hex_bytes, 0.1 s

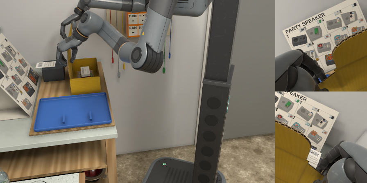R -368 481 1508, 1 97 -24, -99 -2 -13, 11, tips 16 33 124, 25 60 125, 6 61 125, -14 61 121. L -312 484 1204, -8 97 23, 97 2 25, 12, tips 16 -33 123, 25 -61 125, 6 -61 124, -14 -61 121. Base. Camera 1490, 0 47 88, 100 1 0

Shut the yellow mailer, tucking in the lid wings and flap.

8017DB7FC7F7855919EF88008008007FD7EF7FF8008187FA8008008008028297FB7F082C6E9DEF7F48058007FC8278018008258018037F2800800800800
